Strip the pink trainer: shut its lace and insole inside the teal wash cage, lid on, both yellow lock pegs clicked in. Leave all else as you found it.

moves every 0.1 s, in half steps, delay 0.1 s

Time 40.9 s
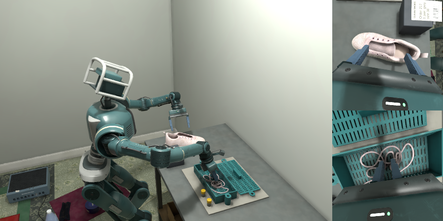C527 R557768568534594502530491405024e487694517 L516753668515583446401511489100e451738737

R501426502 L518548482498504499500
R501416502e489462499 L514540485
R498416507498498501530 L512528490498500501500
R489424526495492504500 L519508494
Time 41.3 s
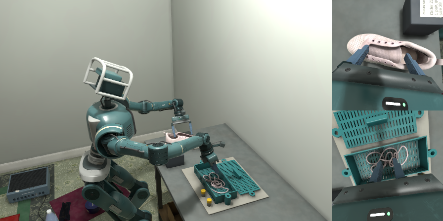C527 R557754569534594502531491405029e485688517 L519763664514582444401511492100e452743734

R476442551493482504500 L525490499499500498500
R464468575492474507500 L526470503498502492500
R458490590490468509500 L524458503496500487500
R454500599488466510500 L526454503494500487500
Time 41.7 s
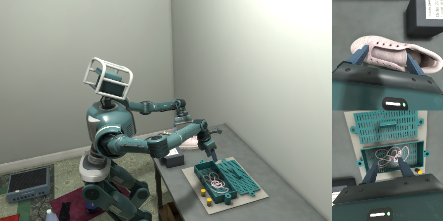C527 R551741581530595501545487412059e488681524 L524760664516580443401514492100e455742732

R454502599490464509500e529482562 L526454503493502490500
R454504597491464511500e526482565 L528458502492502494500
R454504597491466511500 L530460504491502497500
R454502599492466509500 L534466502488502503500
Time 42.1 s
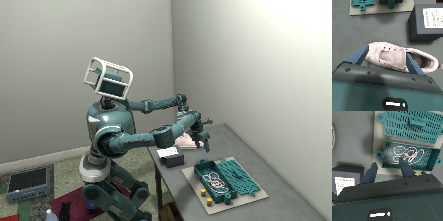C527 R542741599524597501565484425059e493679534 L529752664520577439402519492100e458740732

R454502597494464508500 L537470504488502510500
R454504597495464510500 L540476503486500515500
R456504597495466510500 L540482503485500519500
R454504599495466510500 L537486504485502519500
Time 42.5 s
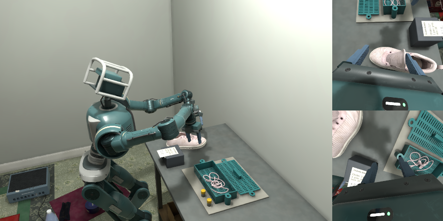C527 R531742623516599501585486449059e498678555 L538745665513571431401510491100e467736725

R454506597495464510500 L530490502488502514500
R454508597497464509500 L517496501492500509500
R454510597497464509500 L506500500
R452514598497464509500e492514592
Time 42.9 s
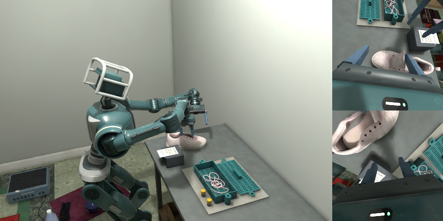C527 R522743641510599500595490470059e500680569 L543743665506567426400500492100e471734721

R454516597498464509500
R457516588500466508500
R463514580500470508500
R472510560500478506500
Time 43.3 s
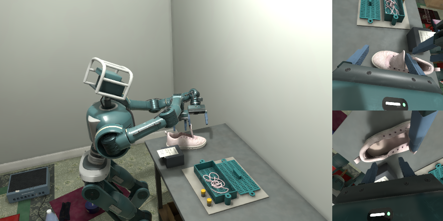C527 R512746662503600500600497496059e497685588 L543743665506567426400500492100e471733721

R480508539499486504500
R491504519501492502500
hold
R500500500
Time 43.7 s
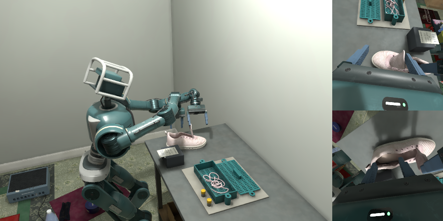C527 R508748671500600500600500509059e494688598 L543743665506567426400500492100e471733721

R500500500
hold
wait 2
R504512493 L504498501
R508526483 L511496501
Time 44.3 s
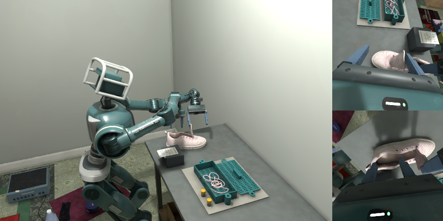C527 R508748671500600500600500509059e494688598 L543743665506567426400500492100e471733721

R510536478 L513496502
R509542481 L513496500
R507554488
R502562493
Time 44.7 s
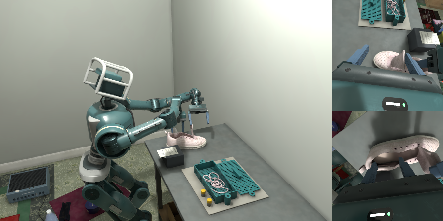C527 R510757667500600500600500509059e497692594 L546742665506567426400500492100e473732720

R499566498
R500564500
R500554500 L501500502
R500538500
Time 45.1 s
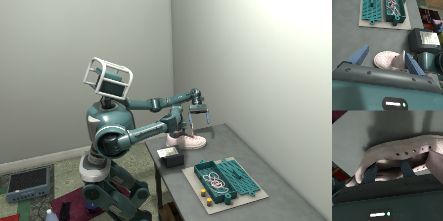C527 R510769667500600500600500509059e497698594 L546742665506567426400500492100e473732720

R500520500
R500506500
hold
hold
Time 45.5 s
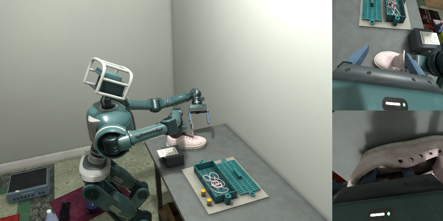C527 R510774667500600500600500509059e498701595 L546742665506567426400500492100e473732720

hold
R500504500
R500508500
R500514500
R500520500
R500524500500500500490
R500528500500500500490
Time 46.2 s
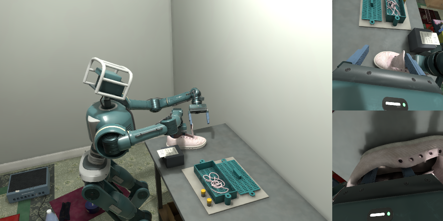C527 R510774667500600501600500509059e498701595 L546742665506567426400500492100e473732720

R500530500498500499490
R499532498498500499490
R499532498498500501490
R503532497500502500490
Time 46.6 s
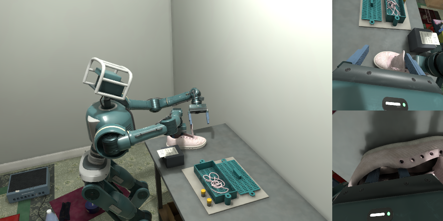C527 R509774667500600501600500509041e497701595 L546742665506567426400500492100e473732720

R503532497498502499490
R501532498498500499490
R501532498498500499490
R503532497498500501490
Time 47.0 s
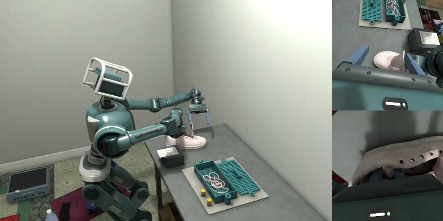C527 R509774667500600501600500508026e497702595 L546742665506567426400500492100e473732720

R503532497498500501490
R503532495498500499490
R501532496498500499491
R501534496498500501493
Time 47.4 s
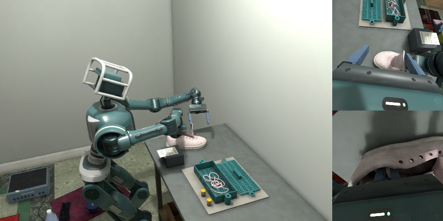C527 R510774667500600501600500508010e497702595 L546742665506567426400500492100e473732720

R501534496498500501495
hold
R501532496
hold
hold
R501534496
hold
hold
hold
hold
hold
R501532496
hold
R501534496
hold
hold
hold
hold
hold
hold
hold
R501532496
hold
R501534496
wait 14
R498516494
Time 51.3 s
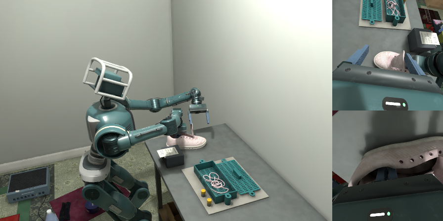C527 R510774667500600501600500508006e498702595 L546742665506567426400500492100e473732720

R496498495496500499500
R492474494495500497500
R488448495497500497490
R482434497498500494500
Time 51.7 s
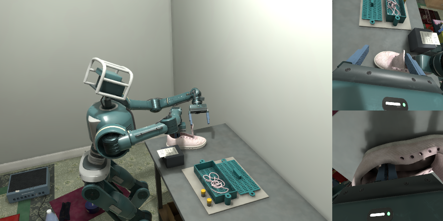C527 R508770666501600499600499508006e498700595 L546742666506567426400500492100e473732720

R477434499500500492500
R468430499500500487500
R466424498500500485500 L500500500
R466418498502500485500 L501492510
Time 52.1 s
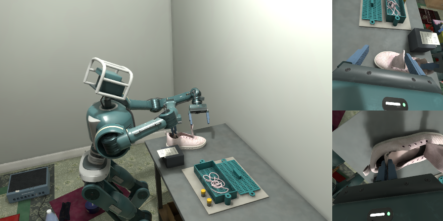C527 R502753666510599499599490509005e496686592 L546742666506567426400500492100e473732720

R468410499502500485500 L501480523
R479400500500502485500 L499468538502496501500
R495396497498502488500 L499466546506490507510
R514402477499510490500 L501476546512480513500
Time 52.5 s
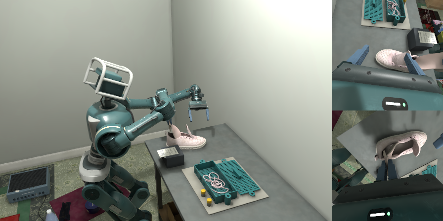C527 R497732665520598500598480508005e492673591 L546736673507569428401498488100e473727723

R529420450497520490500 L501492537519468521500
R544454424495528491500 L501502531523458527500
R554484407492534494500 L500508527524454526500
R559502397492538494500 L502512527524450524500
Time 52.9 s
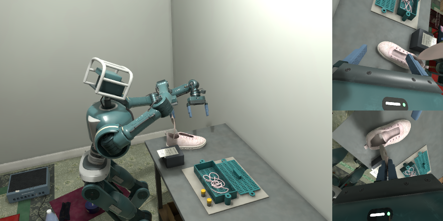C527 R506721651525596492596474490005e492666580 L546736680513580442410486460110e472723726

R559506397492540494500e506490436 L502510527523448522500
R557504397491538492500 L500508527522446518500
R558504399493538490500 L500508527521444515500e496494507
R558504399493538490500 L500510527518442511500e495502506
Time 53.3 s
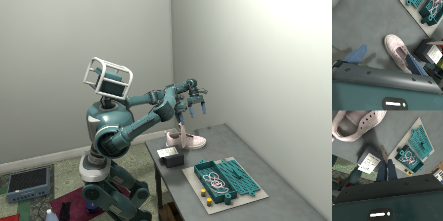C527 R519722629527594480588468465005e493665566 L547738686521591463435485425110e470721728

R558504399493538490500 L500508529517442509500
R556502400492536488500 L500508529517442508500
R558502399494536485500 L500506529518442503500
R558502399494536485500 L500504527516442499500
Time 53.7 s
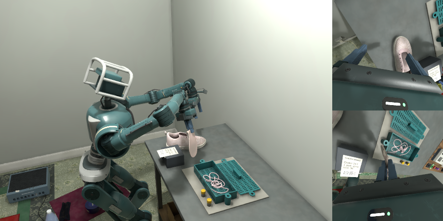C527 R529723610527591469575460447005e492665557 L547739691528595483468492405110e470720729

R558502399493536483500 L499504525513444496500
R556502400493534483500e493502462 L501504518509456495500
R556502400492534481500e492502465 L500504515507470496500
R558502399494534479500e495506468 L500502508503484497500
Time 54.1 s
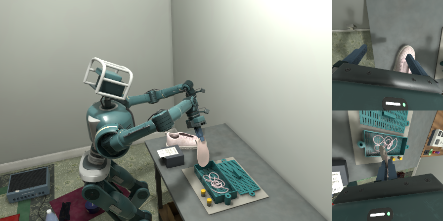C527 R542723588528586458554450432005e491666547 L547739696533594502504501400110e469720730

R556502402494532479500
R554502407494530481500
R548502417494528481500
R537500435495520485500
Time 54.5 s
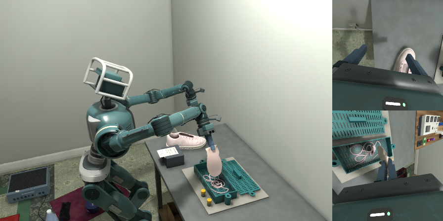C527 R554724567528581448529441424005e490668540 L547740697534594505509502400110e469720730

R525500457497512488500
R513500480496506495500
hold
R500500500500502500500
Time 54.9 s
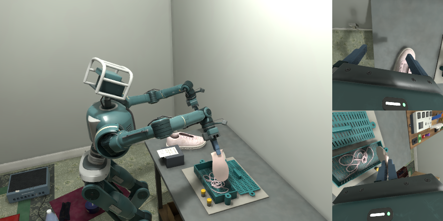C527 R559724560529577444519438424005e490670538 L547740697534594505508502400110e469720730

R498500501
hold
hold
hold
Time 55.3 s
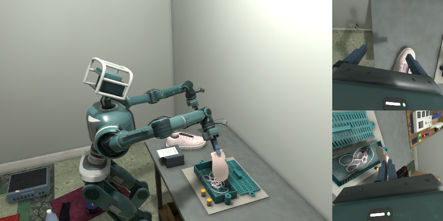C527 R558724560528578444518438424005e490670538 L547740697534594504508502400110e469720730

hold
R501516498499500498500 L490504488
R504536493 L481506477
R504558486498500499500 L468512462
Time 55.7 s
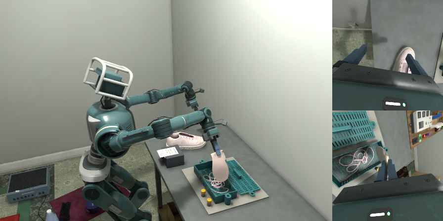C527 R559728559529577443518438424005e491671538 L545740694534594504508502400110e469721730

R506570486498498499500 L455514447499500498500
R504578493498498499500 L445518435e492508507
R503576503e518544499 L441520428499500498500e497500505
R498570515502500499500e518544503 L438522425499500498500e501492502
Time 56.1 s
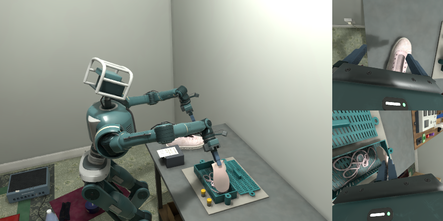C527 R560741557530576443518436425005e493677537 L535743683536593504508501400110e468723731

R497566524 L438522425e505496496
R495560531504498501500 L442518432e510490493
R492560536507498502500 L450516438499500498500e514490490
R491556540509498503500 L463512453e512494490
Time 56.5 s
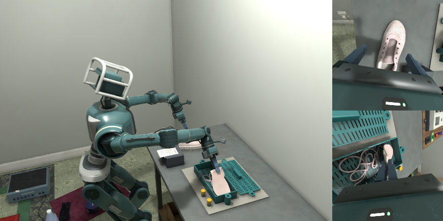C527 R559755563529578445519439423005e497685539 L522748668537593504508501400110e469721730

R490552545511500503500 L474508468e508494493
R489548547516498504500 L487504485
R486546546516498506500
R489540541516498506500
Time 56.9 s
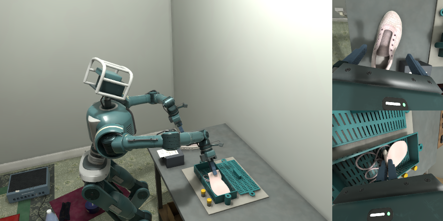C527 R556766572528584453521446418005e499690543 L518749662538592504508500400110e471720728

R491532534512498505500
R495518518507500502500 L500500500
hold
R500500500
